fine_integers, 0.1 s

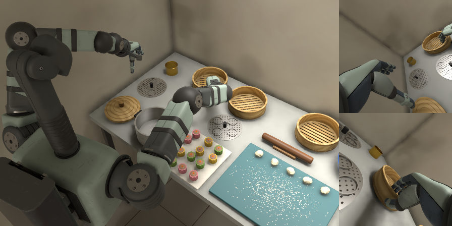R 730 -131 46, 35 21 -92, 79 47 40, 26, tips 13 19 104, 18 58 105, 3 58 105, -10 59 102. L 551 101 263, 14 3 -99, -97 -17 -14, 81, tips 13 10 103, 18 -89 104, 3 -89 105, -11 -90 102. Base. Camera -277 -531 1022, 60 37 -72, 46 -89 -7
73042,-13113,4585,14308,25115,5305,2589,1290,1946,10430,1755,5757,10546,348,5833,10513,-1041,5873,10232,55086,10148,26252,-23236,19444,-1359,8060,1262,1029,10332,1773,-8900,10427,337,-8949,10526,-1055,-9013,10209,0,0,0

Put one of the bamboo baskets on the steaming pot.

73039,-13046,2830,14304,25095,5331,1852,1290,2295,10430,1755,5207,10545,348,5333,10513,-1041,5374,10232,55043,10155,26276,-23226,19437,-1349,8060,1262,1029,10332,1773,-8900,10427,337,-8949,10526,-1055,-9013,10209,-1,14,-1
